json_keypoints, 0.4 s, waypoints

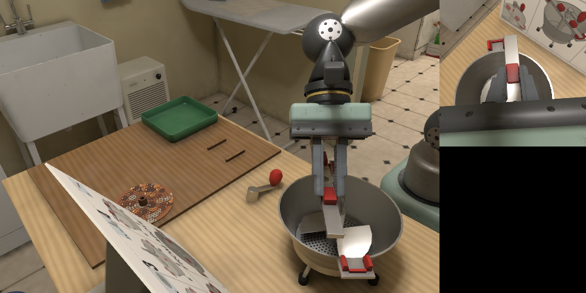R 507 -8 1036, 48 46 -74, 70 -72 0, 17. Camera 861 205 1390, -50 -65 -57, -77 64 -7
{"arm": {"points": [448.9, -63.3, 1124.9, 493.8, 5.8, 1035.7, 519.7, -21.0, 1035.8]}}

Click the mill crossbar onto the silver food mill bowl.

{"arm": {"points": [442.6, -38.7, 1126.1, 490.5, 27.5, 1037.6, 505.1, 13.8, 1037.6]}}
